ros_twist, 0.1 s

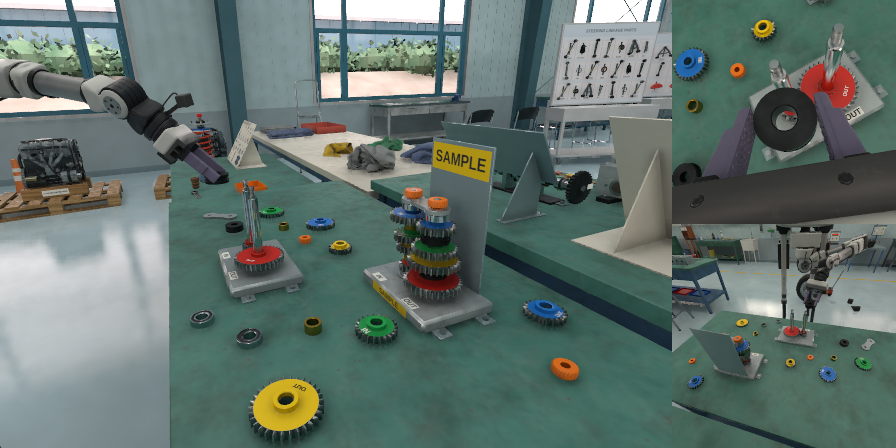R 654 -6 221, 59 -39 -71, -54 -84 1, 51. Base. Camera 382 -800 389, 56 75 -35, 79 -61 -3

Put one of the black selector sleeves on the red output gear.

twist: {linear: {x: 0.068, y: -0.181, z: 0.066}, angular: {x: -0.03, y: 0.03, z: 0.59}}
gripper: {position: 0.041}
cmd_vel: {linear: {x: 0.000, y: 0.000}, angular: {z: 0.00}}
